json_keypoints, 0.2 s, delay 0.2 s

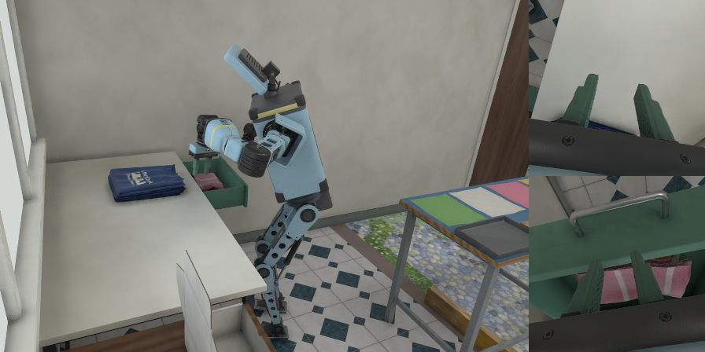R 248 -428 809, 33 15 -93, -43 90 -1, 31. L 353 335 1069, 15 0 -99, 76 64 11, 41. Base. Camera 106 1923 1769, -1 -91 -40, -100 -2 6
{"right": {"points": [207.9, -446.0, 920.8, 258.6, -451.6, 809.2, 236.7, -405.3, 808.7]}, "left": {"points": [335.2, 335.0, 1188.2, 375.9, 354.6, 1072.8, 329.6, 315.2, 1066.1]}, "base": [0.0, 0.0, 0.000]}

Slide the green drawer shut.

{"right": {"points": [204.4, -449.2, 868.9, 261.3, -450.2, 760.7, 241.1, -407.5, 760.0]}, "left": {"points": [335.4, 334.9, 1188.1, 376.0, 354.5, 1072.8, 329.7, 315.1, 1066.0]}}
